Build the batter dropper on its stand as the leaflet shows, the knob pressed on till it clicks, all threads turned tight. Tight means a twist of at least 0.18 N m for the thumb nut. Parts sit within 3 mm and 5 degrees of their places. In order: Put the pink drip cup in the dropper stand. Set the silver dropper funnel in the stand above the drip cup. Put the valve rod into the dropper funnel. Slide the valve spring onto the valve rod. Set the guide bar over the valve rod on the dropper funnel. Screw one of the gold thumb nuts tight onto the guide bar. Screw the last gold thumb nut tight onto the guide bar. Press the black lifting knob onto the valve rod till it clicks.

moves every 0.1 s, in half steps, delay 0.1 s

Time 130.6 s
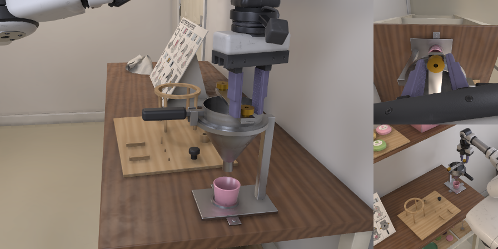C522 R529548389500600500419500441033e441506380

R500500500500390500500
R500500500500390500500
R500500500498390501500
R500500500498392501500
R500500500500392500500
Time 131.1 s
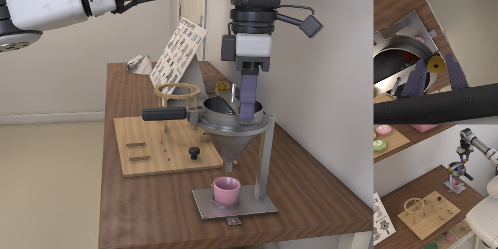C522 R529548389500600500509500400033e442509379

R502500499500390500500
R500500500498390501500
R500500500498392501500
R500500500498392501500
R500500500500390500500
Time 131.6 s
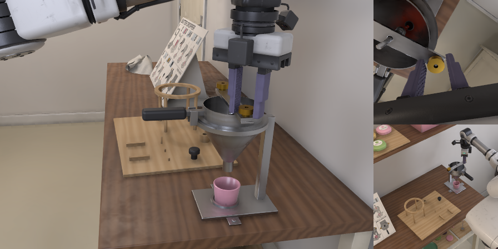C522 R529548389500600500590500457033e443512378

R500500500500390500500
R500500500498390501500
R500500500498390501500
R500500500500392500500
R500500500500392500500
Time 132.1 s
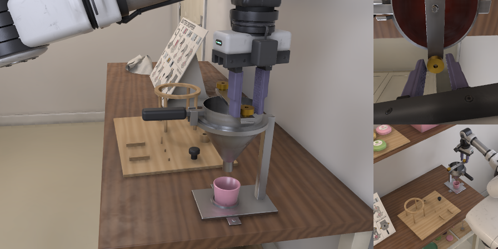C522 R529547389500600500588500547033e443514378

R500500500498390501500
R500500500497390499500
R500500500498398501500
R500500500498436501500
R501500502500478500500
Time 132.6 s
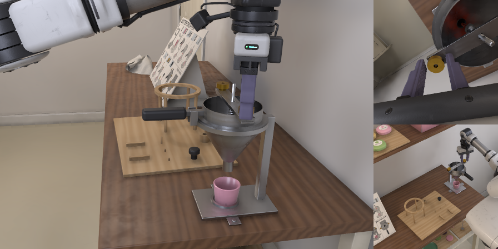C522 R529547389500600500509500600033e444515378

R500500500
hold
R500500500500500500467
hold
hold
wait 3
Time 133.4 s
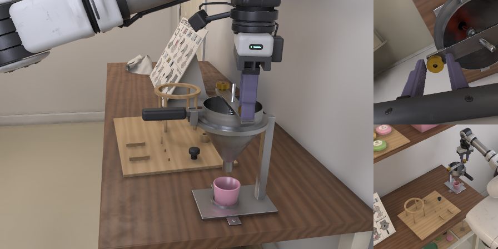C522 R529547389500600500507500600033e444515378

hold
hold
R500500500500508500500
R500500500500542500500
R500500500502580499500
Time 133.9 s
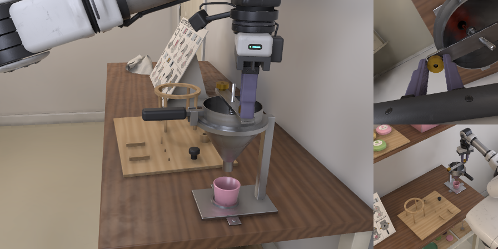C522 R529547389500600500514500599025e444515378

R500500500502598499500
R500500500502600499500
R500500500502600499500
R500500500502600499500
R500500500502602499500
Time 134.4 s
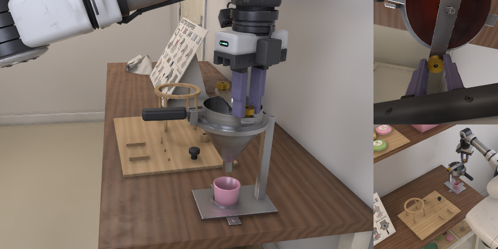C522 R529547389499600500587501550025e443514378

R500500500502602499500
R500500500501600497500
R500500500501600497500
R500500500502600499500
R500500500502602499500
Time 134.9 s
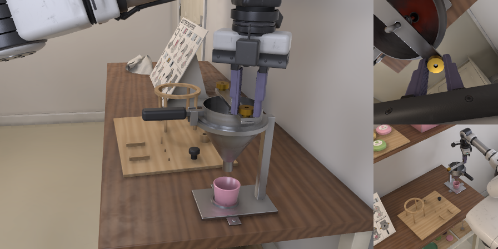C522 R529547389500600500586500450025e442511379

R500500500502602499500
R500500500500600500500
R500500500500600500500e500498500
R500500500502600499500
R500500500502602499500
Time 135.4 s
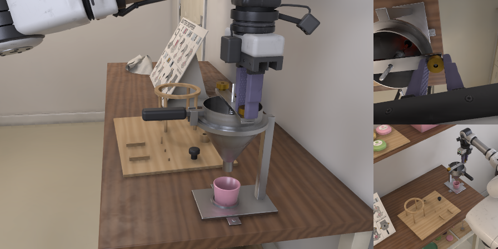C522 R529547389500600500518500402025e442510379

R500500500502602499500
R500500500502600499500
R500500500502600499500
R500500500502600499500
R500500500502594499500
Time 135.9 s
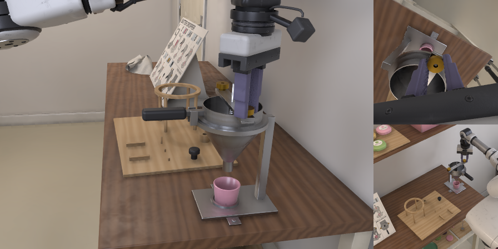C522 R529547389500600500425500434025e441507379

R500500500502560499500
R501500502500524500500
hold
hold
R500500500500528500500
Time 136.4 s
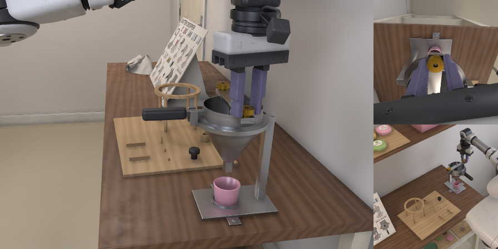C522 R529547389500600500410500457025e441506379

R500500500502550499500
R500500500502538499500
hold
hold
R500500500500526500500
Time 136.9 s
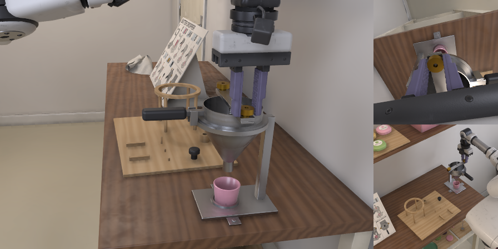C522 R529547389500600500402500481024e440505380

R500500500500548500500
R500500500500536500500
hold
hold
R500500500500504500523
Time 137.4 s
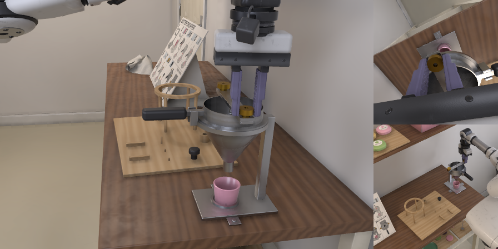C522 R529547389500600500400500503023e440504380

hold
hold
hold
hold
hold
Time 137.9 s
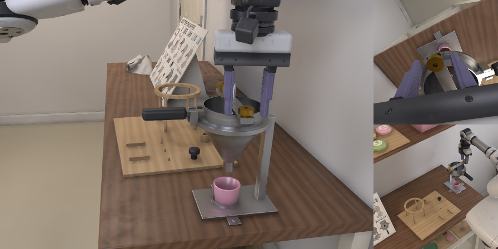C522 R529547389500600500400500505046e440504380

hold
R499492503
R498484508
R494476525502500499500
R489470544503502501500
R483470569503504501500
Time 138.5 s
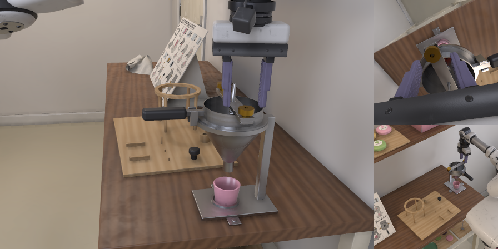C522 R527543394500600501400500505046e440502381

R478474588504504500500
R478484597504506500500e501494506
R482496599504508500500e512510504
R491514598507508500500e520516509
R501530595507508500500e524516513
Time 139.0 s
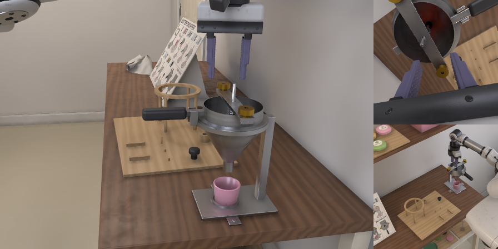C522 R523539417501600504401500511046e440500383

R509548590509510499500e528520516
R515560587509510499500e531526517
R508570577509510499500
R499574566508512498500
R485580549508512498500
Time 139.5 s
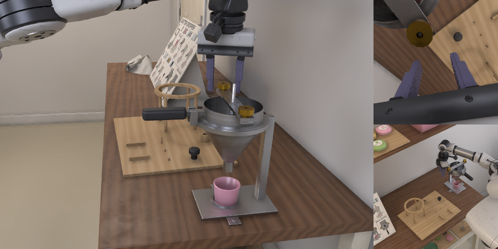C522 R525557442502599511402500522046e448508386

R469586535508510498500
R459592525508510498500
R453592519508508498500
R455582515508508498500e480524470
R462568511506508499500e482514478
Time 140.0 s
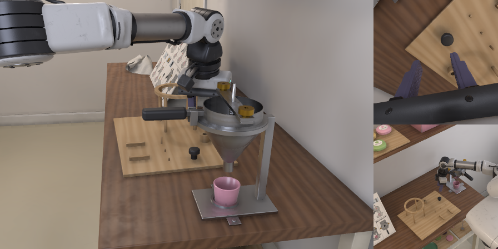C522 R514581449506598518405500530046e444516378

R474548506504506500500
R482530506
R492514502
hold
hold
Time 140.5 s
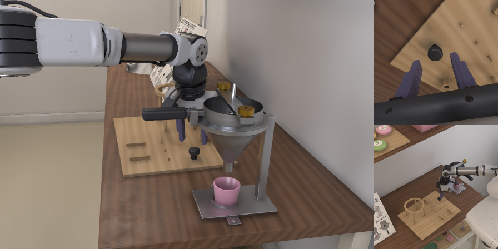C522 R510588451507598519406500533046e443518376

hold
R501506502
R502516503
R503526505
R503532505
R501532506
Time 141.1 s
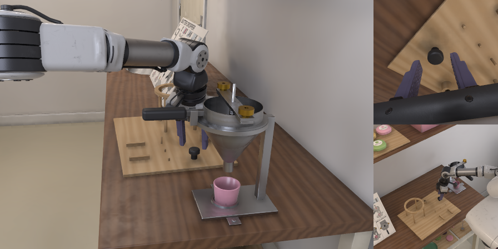C522 R511594451507598519406500533046e444520377

R501528506
R501520506
R501512502
hold
R500500500
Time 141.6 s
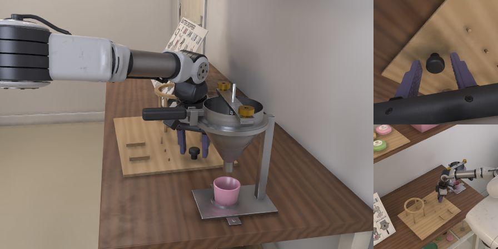C522 R511598453507598519406500533046e446522378

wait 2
R500500500500500500460
R500500500500500500460
R500500500500500500460
hold
R500500500500500500468
hold
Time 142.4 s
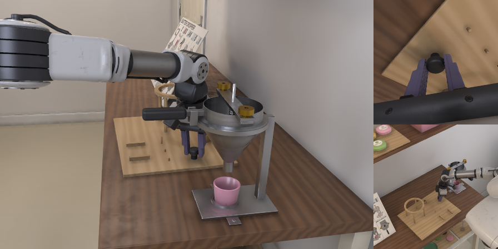C522 R511598453507598519406500533026e446522378

R500496500
R500490500
R496478498
R492462495
R488444491
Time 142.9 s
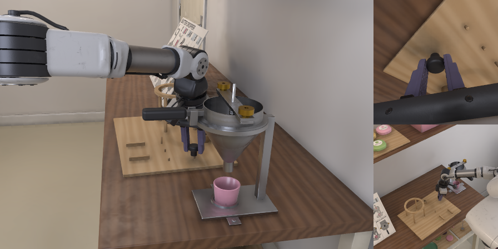C522 R510593452507598519406500533026e444520377

R483428487
R475420482500502500500
R471414475500504500500
R476412468501506502500e456466482
R486414462501508502500
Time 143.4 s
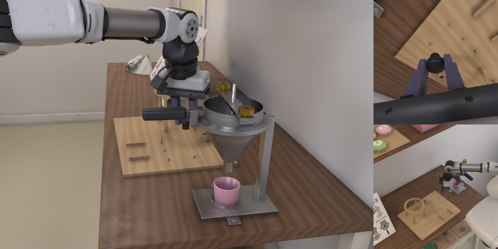C522 R504571446508598519407500536026e434509373

R500416453501510502500
R511418444498514501500
R521422441498516501500e479478496
R529428439500516500500e496506493
R538436435500516500500e503510498
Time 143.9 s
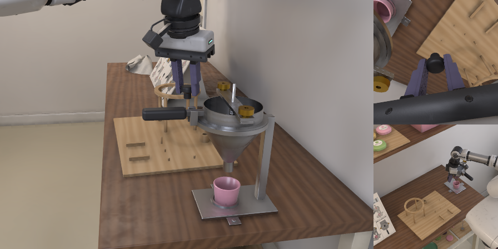C522 R507549431509598518412499547026e428504371

R546444433500516500500
R553448433498516501500
R556452434498516501500
R554460438500514500500
R545470447500512500500
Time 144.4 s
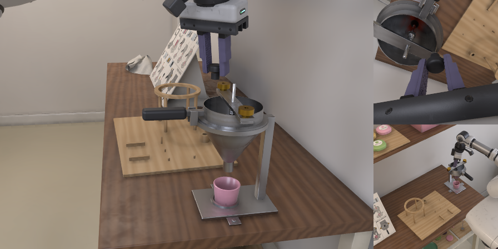C522 R520536415511598517419498559026e431502374

R533480462499508498500
R521488476499504498500
R512496488
R505500497500502500500
R500500500
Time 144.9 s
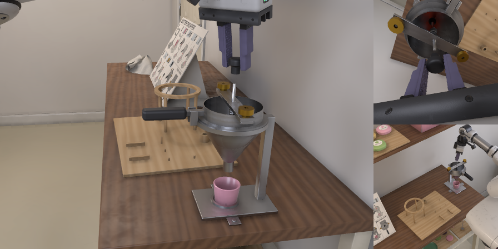C522 R526532407512598517422499563026e435501378

hold
hold
R500504500
R500508500
R500512500
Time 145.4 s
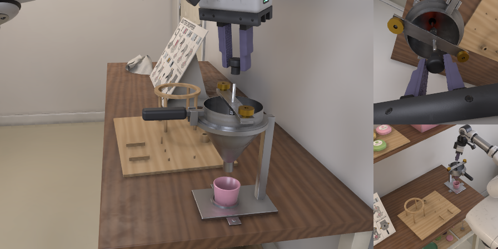C522 R526533407512598517423499563026e435501378

R500512500
R500512500
R500514500
R500514500
R500514500
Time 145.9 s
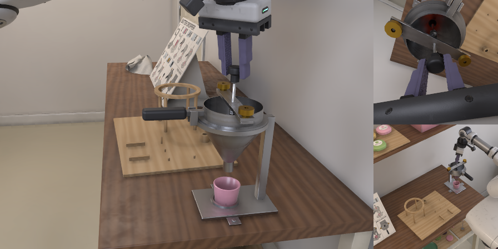C522 R526536407512598517423499563026e435502377

R500516500
R500514500
R500510500
R500508500
hold
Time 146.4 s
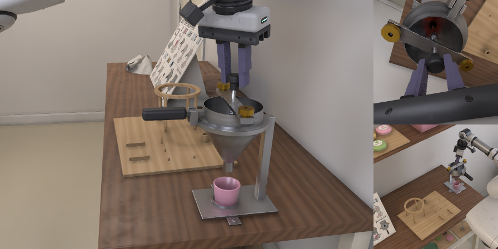C522 R526539407512598517423499563026e434504376

R500504500498500501500
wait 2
R500506500
R500510500
R500516500
R500524500
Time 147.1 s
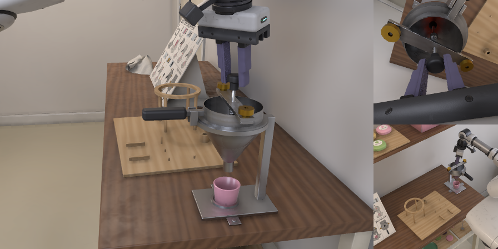C522 R526539407512598516423499563026e434503376

R502530499
R502536499
R502538499
R502540499
R501534497
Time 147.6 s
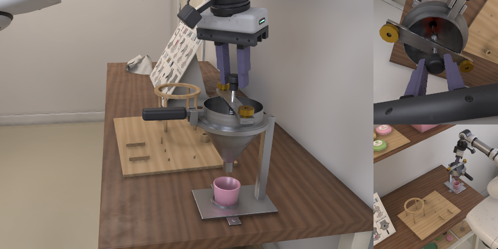C522 R526540407514598516422500563027e434504375

R501526497
R502518499
R502510499
R500502500
R500494500
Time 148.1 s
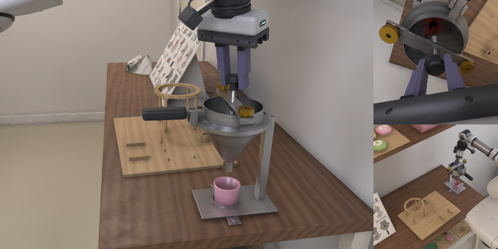C522 R526541407513598516422500563026e434504375

R498490501
R497488499
R498488501
hold
hold
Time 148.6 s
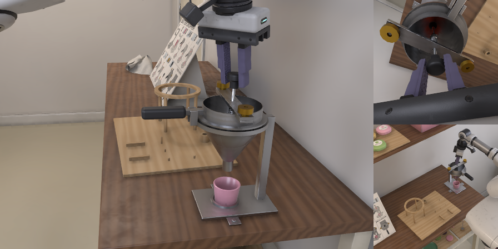C522 R526540407512598516423499563026e434503376

hold
hold
R497498499
R497500499
R499502498
R500500500
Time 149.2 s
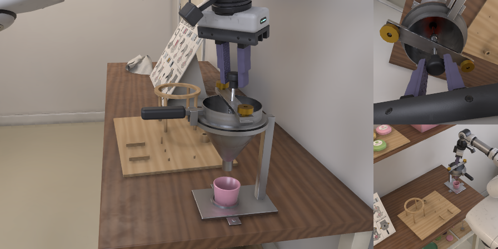C522 R526540407512598516423499563026e434503376

hold
R498498501
hold
hold
R499500498500500500518
R499504498
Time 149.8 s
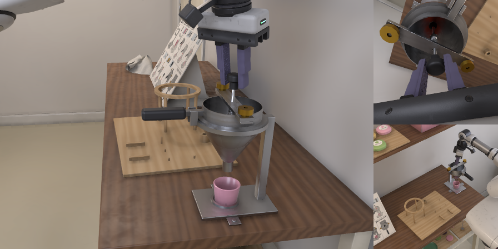C522 R526540408512598516423499563026e434503376

hold
R500502500
R497490499
R492480495
R481476488
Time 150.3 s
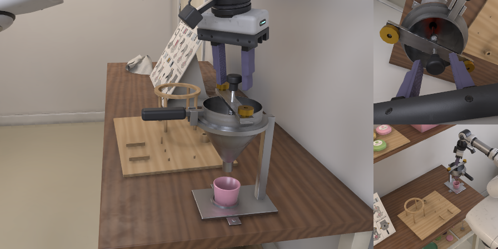C522 R525539407512598516422499563044e433503376

R467476480
R449478477e454494474
R430482476e441500463
R416488480e436520455
R410492486e430520458
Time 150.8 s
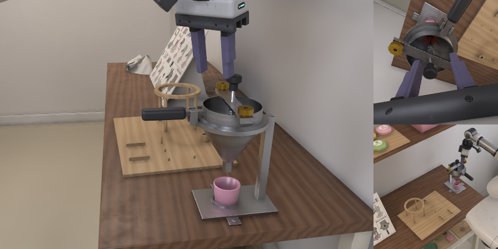C522 R512533402512598516423500563044e420503367

R418496495e432510468
R431496502
R451498504
R469498502
R487500501
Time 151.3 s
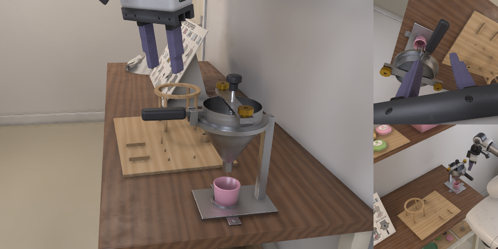C522 R494532401513598516423500563044e407504362

R496500500
hold
hold
hold
hold
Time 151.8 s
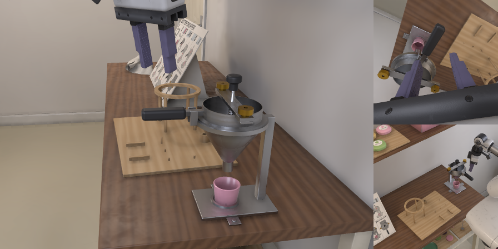C522 R492532401512598516423499563044e406504362

hold
hold
hold
hold
hold
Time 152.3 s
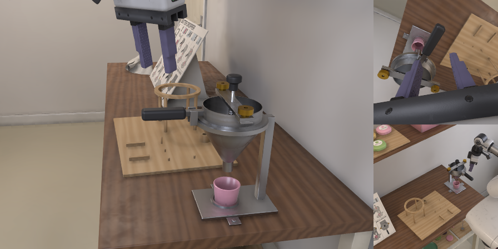C522 R493532401512598516422499563044e406504362

done
